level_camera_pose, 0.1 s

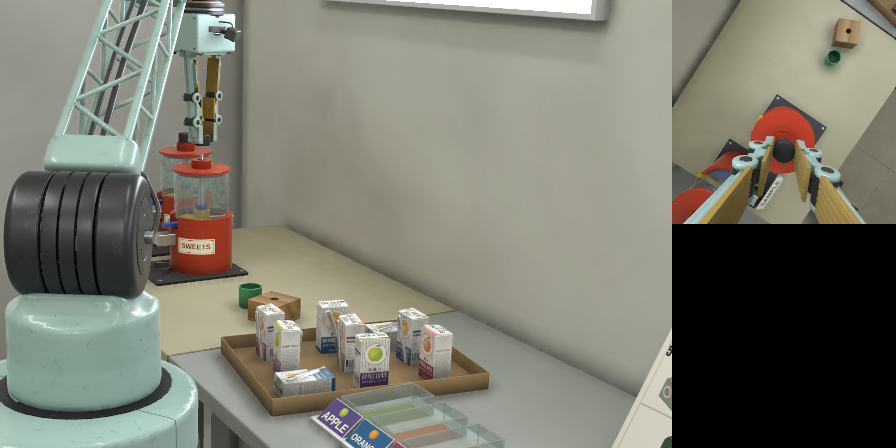R -268 323 2161, 1 100 -2, -57 -1 -82, 30. Base. Camera 625, 1 23 97, 100 -3 0
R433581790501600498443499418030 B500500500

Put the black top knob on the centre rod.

R433584791500600500444500417000
